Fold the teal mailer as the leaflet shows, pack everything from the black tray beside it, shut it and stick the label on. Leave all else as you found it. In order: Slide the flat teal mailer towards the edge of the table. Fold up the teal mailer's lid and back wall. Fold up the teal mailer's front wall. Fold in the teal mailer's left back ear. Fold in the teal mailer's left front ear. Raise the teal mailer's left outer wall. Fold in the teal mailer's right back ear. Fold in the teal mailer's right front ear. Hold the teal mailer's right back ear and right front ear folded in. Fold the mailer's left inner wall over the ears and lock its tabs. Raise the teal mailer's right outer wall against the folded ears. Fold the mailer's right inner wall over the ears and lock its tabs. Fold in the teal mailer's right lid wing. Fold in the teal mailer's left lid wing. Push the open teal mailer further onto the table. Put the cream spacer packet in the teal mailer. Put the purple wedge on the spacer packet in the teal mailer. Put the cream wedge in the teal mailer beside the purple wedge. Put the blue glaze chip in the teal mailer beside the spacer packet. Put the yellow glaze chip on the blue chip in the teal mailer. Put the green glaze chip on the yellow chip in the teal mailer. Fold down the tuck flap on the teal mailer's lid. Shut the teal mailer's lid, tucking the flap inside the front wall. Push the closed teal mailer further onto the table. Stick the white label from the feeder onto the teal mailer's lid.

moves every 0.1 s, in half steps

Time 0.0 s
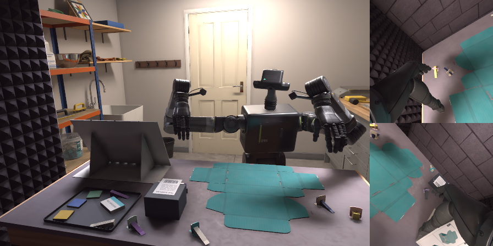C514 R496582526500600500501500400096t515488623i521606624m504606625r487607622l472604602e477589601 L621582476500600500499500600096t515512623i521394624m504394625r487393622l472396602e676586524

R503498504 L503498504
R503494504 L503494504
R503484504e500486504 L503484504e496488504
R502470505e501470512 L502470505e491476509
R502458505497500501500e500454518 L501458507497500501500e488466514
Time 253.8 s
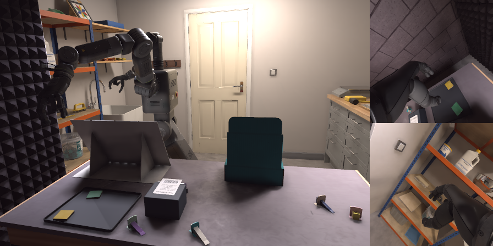C514 R361554748458591496410458490057t515510624i524583626m507583625r490540567l479539559e469536795 L384547469504600500524499597064t515493624i524414625m507414625r490460566l479461559e448483541

hold
hold
hold
hold
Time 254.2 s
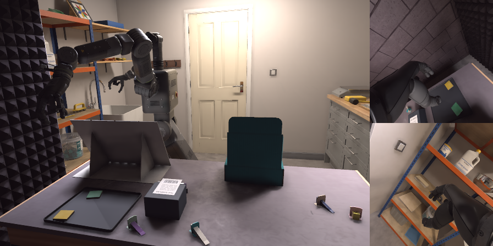C514 R361554748458591496410458490057t515510624i524583626m507583625r490540567l479539559e468536795 L383547469504600500524499597064t515493624i524414625m507414625r490460566l479461559e448484541

hold
hold
hold
L503542486500498500500
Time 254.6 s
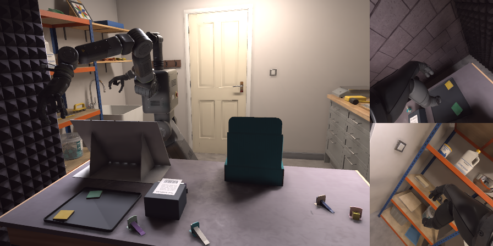C514 R361554748458591496410458490057t515510624i524583626m507583625r490540567l479539559e468536795 L383547468504600500524499597064t515493624i524414625m507414625r490460566l479461559e448484541

L505586469499494502500
L507616459499492502500
L507614459499494502500e471544468
L509614460499494502500
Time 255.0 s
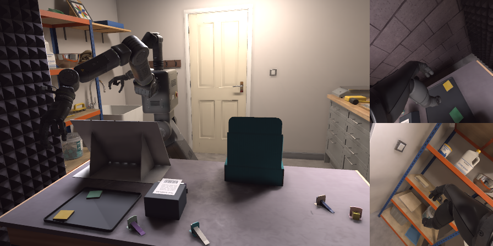C514 R361554748458591496410458490057t515510624i524583626m507583625r490540567l479539559e468536795 L385569461503600500520499598064t515493624i524414625m507414625r490460566l479461559e445491535

L509612460497494501500
L510612462496492503500
L508610462498492504500
L509612460498494504500
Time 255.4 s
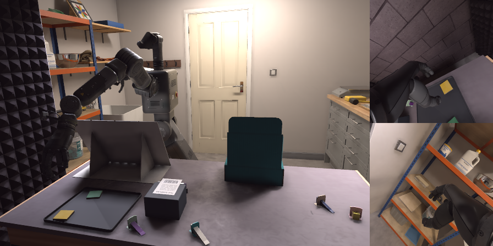C514 R361554748458591496410458490057t515510624i524583626m507583625r490540567l479539559e468536795 L387589453501600499516500599064t515493624i524414625m507414625r490460566l479461559e439503528

L508608462497494501500
L507594468497494501500
L505572478
L503544490
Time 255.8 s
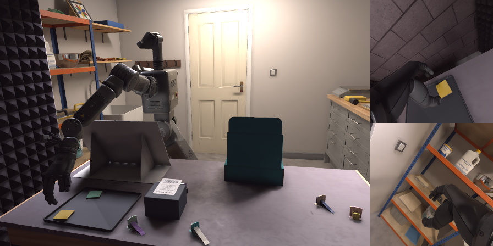C514 R361554748458591496410458490057t515510624i524583626m507583625r490540567l479539559e468536795 L389610446500600499512501599064t515493624i524414625m507414625r490460566l479461559e434518524

L500526500
L499510502
hold
hold
hold
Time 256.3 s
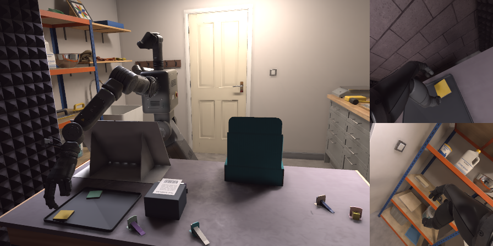C514 R361554748458591496410458490057t515510624i524583626m507583625r490540567l479539559e468536795 L389612446500600499512501599064t515493624i524414625m507414625r490460566l479461559e433521523

hold
hold
L498494504
hold
hold
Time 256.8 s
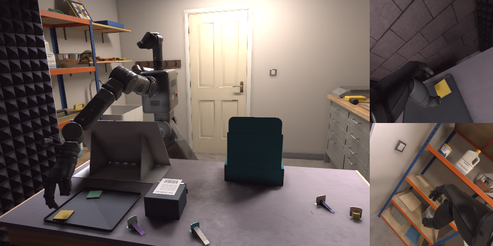C514 R361554748458591496410458490057t515510624i524583626m507583625r490540567l479539559e468536795 L389612446500600499512501599064t515493624i524414625m507414625r490460566l479461559e433521523

hold
L502526510500498500500
L504550518500496500500
L504556518500496500500
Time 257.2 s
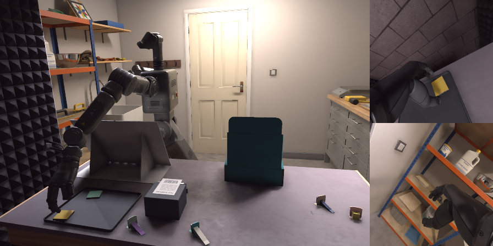C514 R361554748458591496410458490057t515510624i524583626m507583625r490540567l479539559e468536795 L390616448500600499511501599064t515493624i524414625m507414625r490460566l479461559e432523523

L502540510
L500528504
L498522504
L499512506
